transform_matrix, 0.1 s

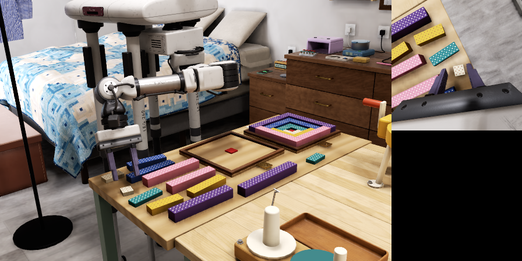R 531 -549 916, 40 -17 -90, -39 -92 0, 46. Camera 1337 -1129 1391, -64 68 -35, 74 68 -4
matrix: 0.830 -0.387 0.401 0.531 -0.347 -0.922 -0.172 -0.549 0.436 0.003 -0.900 0.916; gripper: 0.046

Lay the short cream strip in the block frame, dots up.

matrix: 0.835 -0.373 0.404 0.529 -0.334 -0.928 -0.165 -0.552 0.436 0.003 -0.900 0.886
